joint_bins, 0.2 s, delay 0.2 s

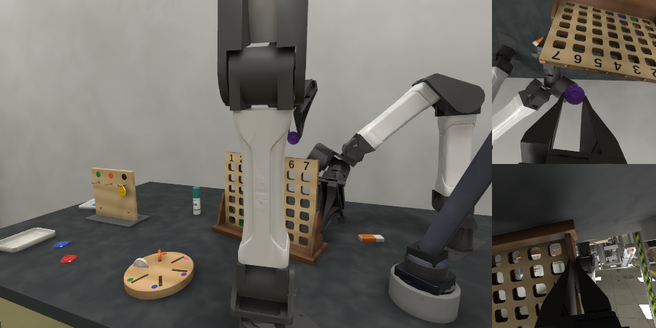R joints 45 4 129 15 34 -53, 217 25 59, -37 80 -48, -91 -42 0, 8. L joints 42 -6 75 76 76 -21, 271 76 291, 26 -56 -79, 92 39 2, 31. Camera -186 465 317, 86 -49 -17, -49 -87 0

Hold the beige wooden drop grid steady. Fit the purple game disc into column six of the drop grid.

128 128 128 128 128 128 0 128 128 128 128 128 128 91
